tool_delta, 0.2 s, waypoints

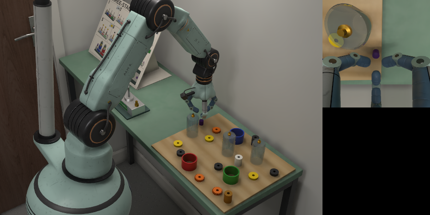R 144 1081 1440, -1 100 0, -8 0 100, 24, tips 0 -20 133, 17 10 132, -17 10 132. Base. Camera 1991, -1 59 81, 100 1 0

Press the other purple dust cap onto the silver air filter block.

R499498514500499500499t500500500i500500500m499500500 B500500500
